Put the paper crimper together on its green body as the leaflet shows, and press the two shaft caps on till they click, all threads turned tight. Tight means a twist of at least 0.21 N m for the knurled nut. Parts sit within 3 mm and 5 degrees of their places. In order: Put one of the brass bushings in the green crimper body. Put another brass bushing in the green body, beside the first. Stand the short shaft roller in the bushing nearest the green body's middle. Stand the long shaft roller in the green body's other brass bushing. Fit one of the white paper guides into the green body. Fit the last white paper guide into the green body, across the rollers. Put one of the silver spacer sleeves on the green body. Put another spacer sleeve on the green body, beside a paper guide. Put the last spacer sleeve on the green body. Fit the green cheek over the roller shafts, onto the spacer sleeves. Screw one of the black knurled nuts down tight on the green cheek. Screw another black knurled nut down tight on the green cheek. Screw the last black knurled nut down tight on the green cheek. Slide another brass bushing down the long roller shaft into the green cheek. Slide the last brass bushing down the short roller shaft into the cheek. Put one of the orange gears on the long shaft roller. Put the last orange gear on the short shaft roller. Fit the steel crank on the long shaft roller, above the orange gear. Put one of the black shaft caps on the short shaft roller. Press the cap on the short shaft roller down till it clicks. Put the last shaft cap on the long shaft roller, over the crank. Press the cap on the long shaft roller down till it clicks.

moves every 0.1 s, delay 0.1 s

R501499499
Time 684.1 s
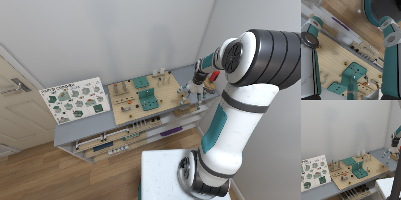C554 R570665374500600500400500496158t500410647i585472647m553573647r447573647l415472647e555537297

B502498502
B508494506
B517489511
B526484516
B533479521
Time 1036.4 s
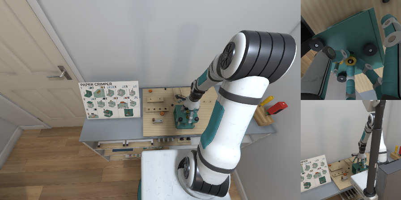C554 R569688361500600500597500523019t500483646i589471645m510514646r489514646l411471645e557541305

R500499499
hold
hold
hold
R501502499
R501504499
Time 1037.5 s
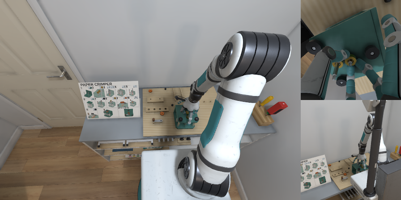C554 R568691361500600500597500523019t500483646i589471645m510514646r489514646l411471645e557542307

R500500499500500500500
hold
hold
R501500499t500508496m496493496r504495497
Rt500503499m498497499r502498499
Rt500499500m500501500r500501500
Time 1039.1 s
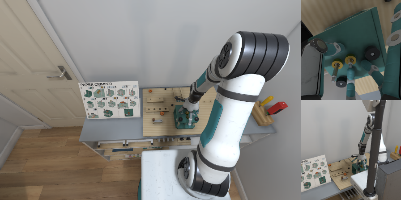C554 R568691361501600501597499523050t500464646i607465635m518525646r481526646l392465633e557542308

Rt500502500
R500497499
R500489499t500503500
R499481501500499500500t500503500
R490478511500492500500t500501500
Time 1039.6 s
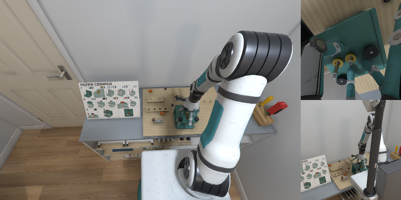C554 R568688361501600501597499523050t500465646i611464631m519526646r481526646l387463629e557542306

R479480524501484500500t500504499i501500499m497496499r503496499l502500502
R468489536501477500500t500499501i502500498m500501500r500500501l501500500
R463499542501473500500t500499500m499500500r501500500
R461505545501472499500t500505498i501500499m498497498r503497498l501501501
R461507544501472499500t500502500i504499496m501501500r499501500l498499498
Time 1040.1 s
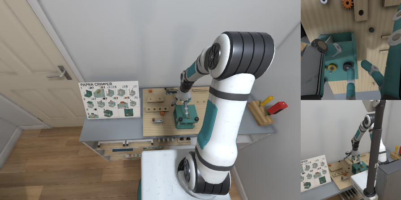C554 R554683378501600502582498557048t500466646i610465632m518525646r482525646l391464632e551542308

R461509543501472500500t500501501i504499496l498499498
R461510543502472500500i504499496l496499496
R461511543502472500500
R462512543502472500500i504498496
R462513543502472499500l498499498
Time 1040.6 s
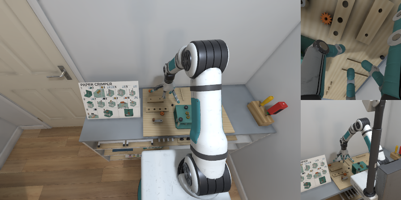C554 R532689402501600504542496591048t500468646i610465632m519526646r481526646l391465632e542555324

R463514543502472499500
R463515542501473499500i501500499
R463517542501473499500l496499496
R465520539502475499500
R469522535502477499500i502499498
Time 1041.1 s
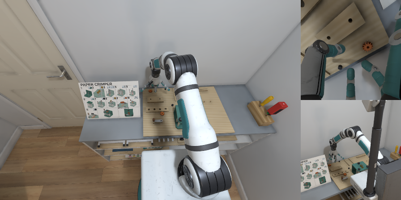C554 R512697426501600506492495599048t500468646i611464631m519526646r481526646l391464632e531576338

R480522523502484500500l498499498
R491521511502493500500i502499498
R498512503501498500500
R500504500l496499496
hold
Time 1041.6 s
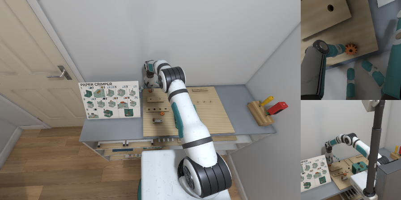C554 R504707435501600507472494596048t500468646i613463629m519526646r481526646l391464633e526595344

R502499499
hold
hold
R501510500
R501520501
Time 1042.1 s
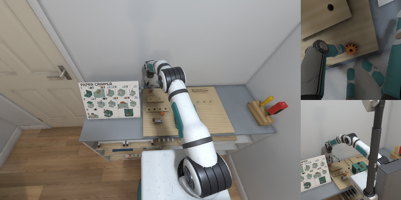C554 R504708435501600507472493596048t500468646i613463629m519526646r481526646l390465632e527595344

R501526501
R501523501
R501514500
hold
hold
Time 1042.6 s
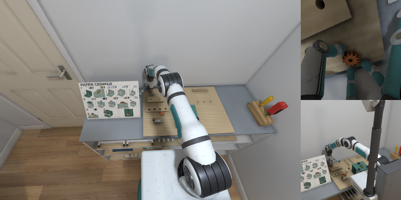C554 R504718436501600507472494596048t500468646i613463629m519526646r481526646l390465632e526605346

Rt500501500m500499500r501499500l497499497
R501500499t500504500m497497500r503496500
Rt500508500m495494500r505493500
Rt500511500m494492500r506492500
Rt500503499m499499500r501498499
Rt500507497i498501502m497495498r504495497l499499499
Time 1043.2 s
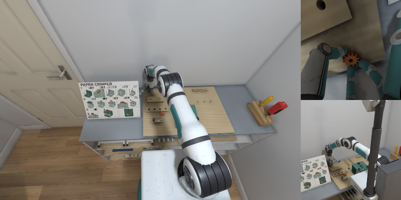C554 R504718436501600507472494596033t500475647i613463629m514520647r486519647l390465632e526605346

Rt500512494i495502505m494492495r506492495l502500501
Rt500514494i493502506m493490495r508490495l505502504
Ri493502506r506490495l506502505
Ri494502505l504502503
Ri494502505m496492496r504491496l502501501
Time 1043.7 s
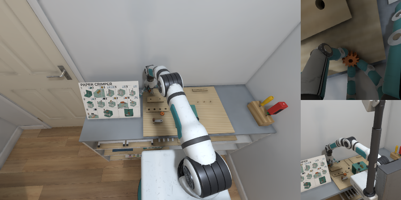C554 R504719436501600507472493596028t500477646i606465635m512518645r489518645l398467638e526605346

Rt500512494
hold
R501497499i498501501r503490496l498499498
R501489498
R503478495501498500500
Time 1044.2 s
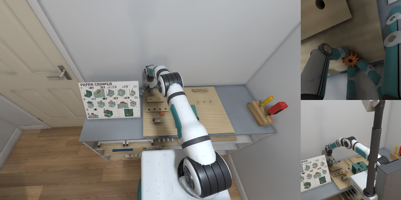C554 R504718436501600507472493596028t500477646i600468640m512518645r488518646l404469643e526604346

R510468487500491500500i496501502m497492496
R519462477499484500500i495502503r503490495
R526462468499478500500i494502503m497491496
R531465462498473499500i495502503
R533470459498470499500
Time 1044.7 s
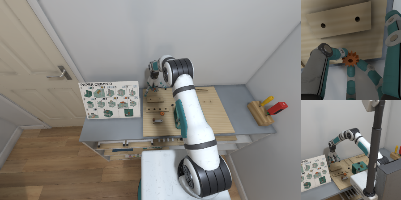C554 R513701425499600507448493585028t500477646i594470643m512518645r488517645l405469643e530582340

R534473457498469499500i496501502m498492496
R535475456498469499500
R536476456498469499500
R536478456498468500500
R536480455498467500500
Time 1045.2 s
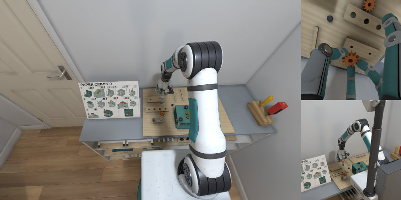C554 R532686400497600504407496537028t500477646i590471645m512518645r488517645l405469643e542554323

R537481455499467500500
R537482455499468500500i499500500m498492497r502489495
R537483455499467500500
R537485454499467500500
R537486454499467501500
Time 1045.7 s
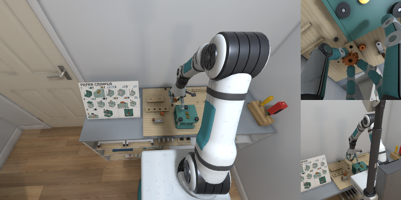C554 R549678378495600502402496482028t500477646i589471645m512518645r488517645l405469643e549543309

R537488454499467501500
R536492456500467501500
R532498459500470501500
R522507472500480500500
R511513486499490500500m499491496r501489495
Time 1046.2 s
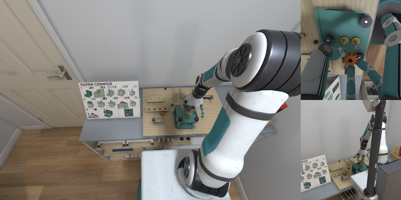C554 R567674355493600499427494432028t500477646i589471645m512518645r488517645l405469643e555535293

R504510496499496500500
R502504499
hold
hold
R500499499t500513493m500492497
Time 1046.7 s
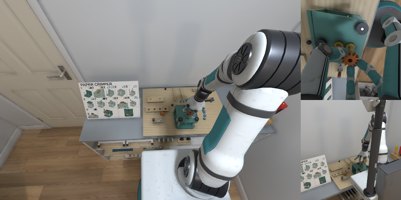C554 R569678353493600497431493428028t500476646i589471645m512517645r487516645l405469643e557536294

R500500498502500499500
R500501498504499498500
R500503498
R500504499
R500505499
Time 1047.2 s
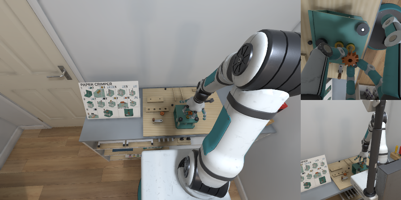C554 R569679353495600501432497427028t500476646i589471645m512517645r488516645l405469643e556535293

R501505499
R501505499501500500500
R501504499
R500504499
R500505499
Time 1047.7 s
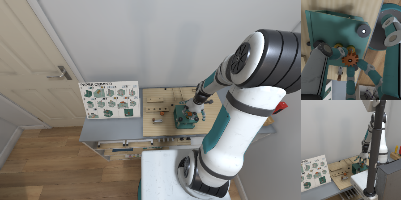C554 R569682353495600502432497427028t500476646i589471645m512517645r488516645l405469643e557536295

R501505499
R501504499
R500504499
R500505499
R501505499
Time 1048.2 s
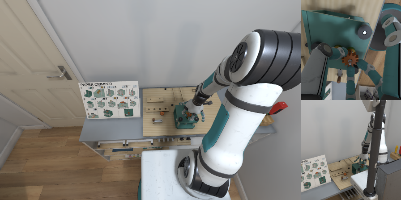C554 R568685353495600501432497427028t500476646i589471645m512517645r487516645l405469643e558537298

R501505499
R500504499
R500504499
R501505499t500514493m500493498r500490496
R501505499
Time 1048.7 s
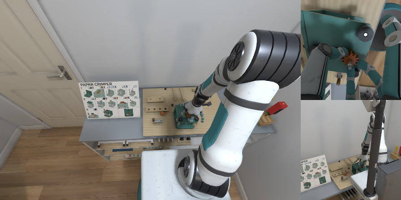C554 R568688353495600501432497427028t500476646i589471645m513517645r487516645l405469643e558538300

hold
hold
hold
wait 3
R500500499
hold
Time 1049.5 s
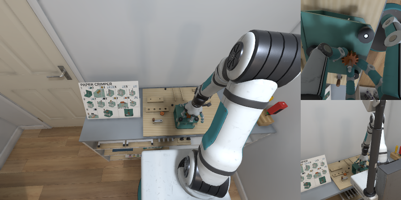C554 R569689353495600502432497427028t500476646i589471645m513517645r487516645l405469643e559539301

hold
Rt500511495m500494498r501493497l496499497
Rt500504498m500498499r500497499l499500499
Rt500499500m500501500r499500500l499500500
Rr499500500
Rm501501500r499501500
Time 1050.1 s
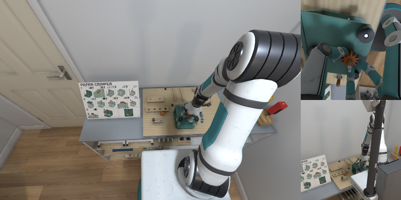C554 R568689353495600502432498427031t500474646i589471645m513518645r486517646l406470644e558539301

Rt500499500m502501500
Rt500498500i504499498m503503500r498503500l496499498
Rt500498500r498503500l497499498
Ri506498497l496498497
R500499499i513496493m501501501r499502501l491497493
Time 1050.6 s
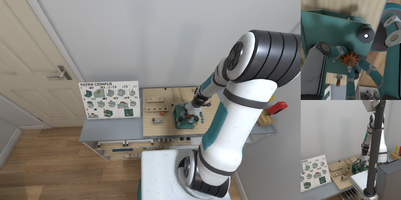C554 R568689353495600502432497427037t500472646i592470644m515521645r484520645l403469642e559539301

Ri516495490m501501501r499502501l491497494
Ri512496491m501501501l487496490
R501497499t500499500i506498495
R501488499i504499497r500501500l495498495
R500479499i507498493l496499496
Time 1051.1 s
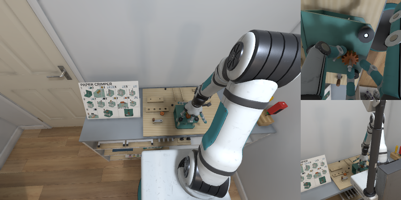C554 R568687353495600502432498427040t500472646i607465634m516522647r483522646l391464633e558538299

R500475498i504499497
R500477499i503499497l497499497
R501486499
hold
hold
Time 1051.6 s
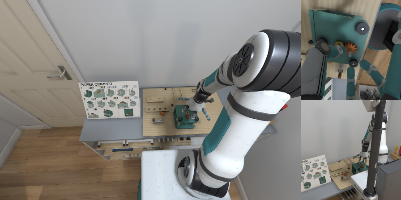C554 R568678353495600502432498427040t500471646i612464630m516522647r483523646l388463629e556535292

Ri501500499
R499499500t500498500m502502500r499502500
R495497500499500501500t500494500m504505500r497505500
R490494501t500491500m505508500r495507500
R482494503498499501500t500490500m506509500r493509500
